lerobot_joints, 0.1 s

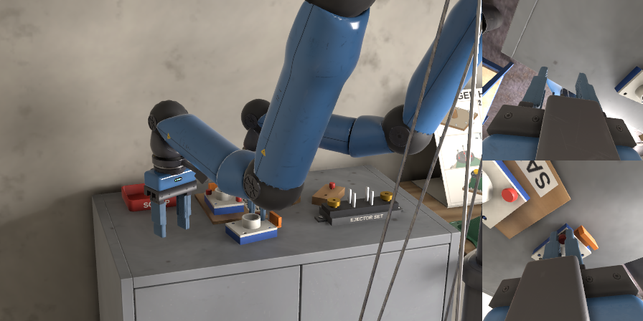R joints -19 18 75 0 -93 66, 519 -60 934, 1 0 -100, -73 -68 -1, 13. L joints -6 15 86 0 -101 5, 526 172 973, 0 0 -100, 0 -100 0, 49. Torso joints 845. Base. Camera -636 1055 1639, 69 -64 -34, -68 -74 0
{"right_j1.pos": -19.4, "right_j2.pos": 18.1, "right_j3.pos": 74.8, "right_j4.pos": -0.1, "right_j5.pos": -92.7, "right_j6.pos": 66.3, "right_grip.pos": 13, "left_j1.pos": -5.6, "left_j2.pos": 15.5, "left_j3.pos": 85.6, "left_j4.pos": -0.2, "left_j5.pos": -101.2, "left_j6.pos": 5.4, "left_grip.pos": 52, "t1.pos": 845.5, "forward.pos": 0.0, "left.pos": 0.0, "turn_left.pos": 0.0}

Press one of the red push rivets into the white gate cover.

{"right_j1.pos": -19.3, "right_j2.pos": 17.9, "right_j3.pos": 74.3, "right_j4.pos": 0.0, "right_j5.pos": -92.1, "right_j6.pos": 66.2, "right_grip.pos": 0, "left_j1.pos": -5.6, "left_j2.pos": 15.8, "left_j3.pos": 85.2, "left_j4.pos": -0.2, "left_j5.pos": -101.3, "left_j6.pos": 5.4, "left_grip.pos": 52, "t1.pos": 844.2, "forward.pos": 0.1, "left.pos": 0.2, "turn_left.pos": 0.0}
